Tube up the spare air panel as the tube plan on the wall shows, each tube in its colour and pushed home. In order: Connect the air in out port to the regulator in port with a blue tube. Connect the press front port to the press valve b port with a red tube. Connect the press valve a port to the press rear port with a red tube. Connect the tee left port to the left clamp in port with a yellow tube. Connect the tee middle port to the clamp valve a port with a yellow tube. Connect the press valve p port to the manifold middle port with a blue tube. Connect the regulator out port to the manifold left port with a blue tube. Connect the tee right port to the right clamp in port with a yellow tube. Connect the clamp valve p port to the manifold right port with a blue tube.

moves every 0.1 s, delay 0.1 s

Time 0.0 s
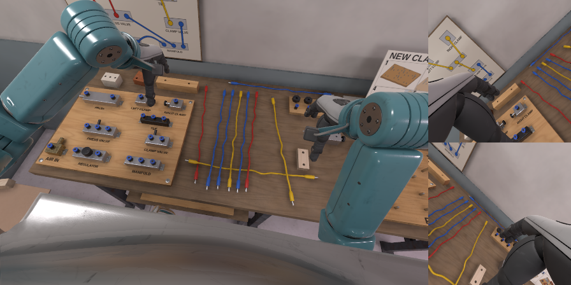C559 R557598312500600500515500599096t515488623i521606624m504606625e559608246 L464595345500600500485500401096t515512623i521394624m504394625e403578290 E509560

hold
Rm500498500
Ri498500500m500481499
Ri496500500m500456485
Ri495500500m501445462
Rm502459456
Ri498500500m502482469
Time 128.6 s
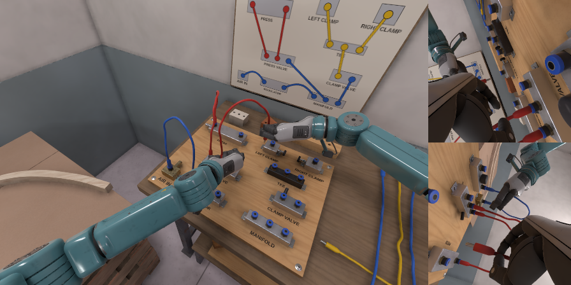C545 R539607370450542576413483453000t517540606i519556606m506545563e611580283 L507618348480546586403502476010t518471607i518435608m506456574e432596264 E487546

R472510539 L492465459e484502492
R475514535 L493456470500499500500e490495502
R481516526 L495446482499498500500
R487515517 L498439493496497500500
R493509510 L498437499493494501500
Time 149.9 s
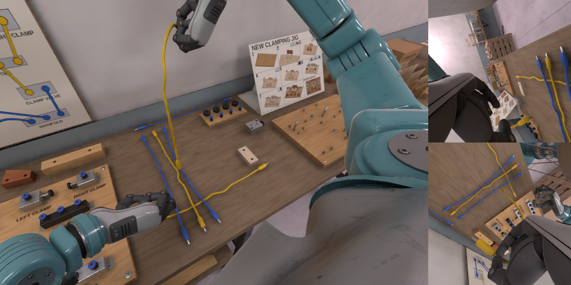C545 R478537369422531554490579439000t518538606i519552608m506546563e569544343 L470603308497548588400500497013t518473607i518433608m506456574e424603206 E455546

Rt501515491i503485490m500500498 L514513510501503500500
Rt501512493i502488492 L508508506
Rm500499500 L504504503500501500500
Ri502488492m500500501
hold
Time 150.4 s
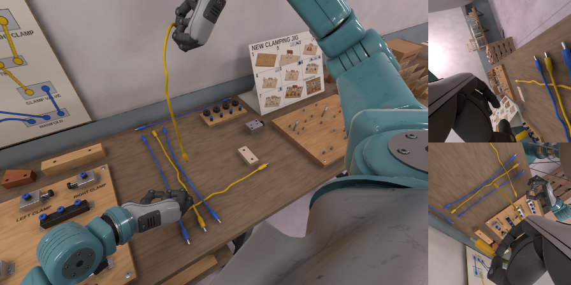C545 R478537369422531554489579439000t518537607i520552608m507545561e569544343 L476608312500547588400500500013t518473607i518433608m506456574e427604209 E455546

Rm500500501
hold
hold
hold
hold
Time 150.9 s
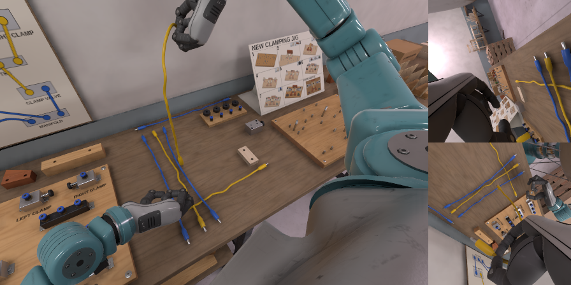C545 R478537369422531554489579439000t518537607i520552608m507545562e569544343 L476608312501547588400500501013t518473607i518433608m506456574e427604209 E455546

hold
hold
hold
hold
hold
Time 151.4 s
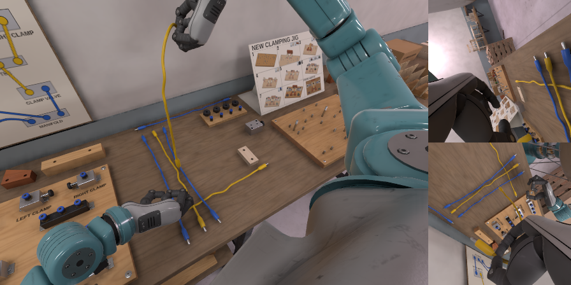C545 R478537369422531554489579439000t518537607i520552608m507545562e569544343 L476608312500547588400500501013t518473607i518433608m506456574e427604209 E455546

hold
hold
hold
hold
hold
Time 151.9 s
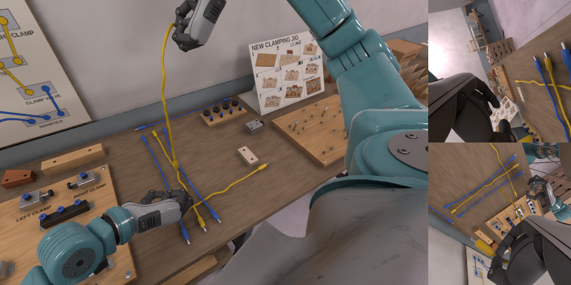C545 R478537369422531554489579439000t518537607i520552608m507545562e569544343 L476608312500547588400500501013t518473607i518433608m506456574e427604209 E455546

hold
hold
hold
hold
hold
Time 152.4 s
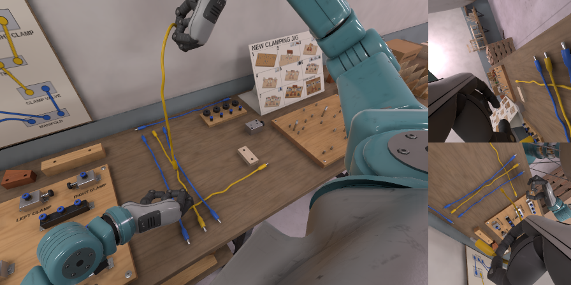C545 R478537369422531554489579439000t518537607i520552608m507545562e569544343 L476608312500547588400500501013t518473607i518433608m506456574e427604209 E455546

hold
hold
hold
L499499506
L498499513499500500500
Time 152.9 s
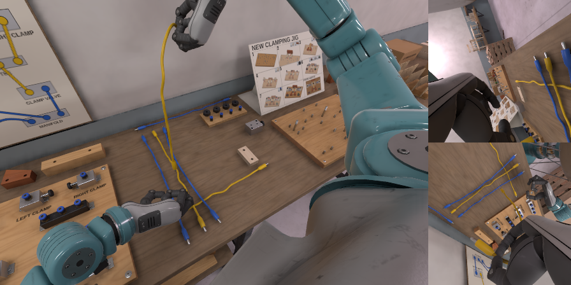C545 R478537369422531554489579439000t518537607i520552608m507545562e569544343 L476608312500547588400500501013t518473607i518433608m506456574e427604209 E455546

L496499524498500500500
L495499532497500500500
L494498537496500500500e507486533
L495499536e509485531
L497499527498500500500e504486523
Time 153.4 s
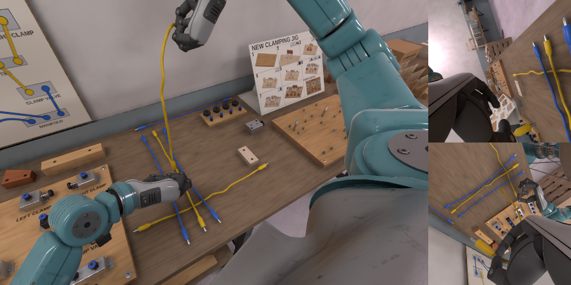C545 R478537369422531554489579439000t518537607i520552608m507545562e569544343 L473608327501551586400500501013t518473607i518433608m506456574e429597224 E455546

L498500516e499489515
L499500508e498494507
hold
hold
L500500499
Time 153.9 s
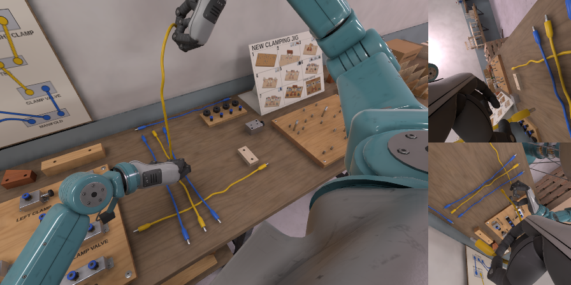C545 R478537369422531554489579439000t518537607i520552608m507545562e569544343 L472608333501552585400500501013t518473607i518433608m506456574e428594228 E455546

hold
hold
L499503504501499499500t500499500
L499505508502499499500t500497500i500503500e499496504
L499505513t500497499i500503499e496491508
L499504515502500500500t500492497i501508497m500500498e495488511
